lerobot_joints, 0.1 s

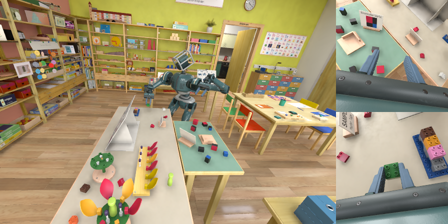R joints 47 31 -42 107 -133 74 15, 557 -89 89, 57 42 -71, 59 -81 -1, 30. L joints 76 99 -43 121 -84 70 17, 416 409 303, 74 -11 -67, -16 -99 -1, 56. Torso joints 244. Base. Camera 1610 866 695, -75 -49 -44, -58 81 9
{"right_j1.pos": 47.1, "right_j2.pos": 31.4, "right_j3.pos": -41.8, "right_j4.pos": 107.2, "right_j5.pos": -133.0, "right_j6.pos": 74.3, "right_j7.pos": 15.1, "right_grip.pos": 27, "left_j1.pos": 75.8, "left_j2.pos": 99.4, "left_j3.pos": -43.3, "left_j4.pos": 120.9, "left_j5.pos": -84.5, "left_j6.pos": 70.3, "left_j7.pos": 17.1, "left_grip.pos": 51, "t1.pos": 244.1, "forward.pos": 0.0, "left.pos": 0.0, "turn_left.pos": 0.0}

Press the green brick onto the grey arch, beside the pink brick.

{"right_j1.pos": 48.7, "right_j2.pos": 34.6, "right_j3.pos": -39.1, "right_j4.pos": 100.7, "right_j5.pos": -125.7, "right_j6.pos": 71.1, "right_j7.pos": 5.8, "right_grip.pos": 1, "left_j1.pos": 75.8, "left_j2.pos": 99.4, "left_j3.pos": -43.2, "left_j4.pos": 120.9, "left_j5.pos": -84.5, "left_j6.pos": 70.3, "left_j7.pos": 17.1, "left_grip.pos": 51, "t1.pos": 244.1, "forward.pos": 0.0, "left.pos": 0.0, "turn_left.pos": 0.0}
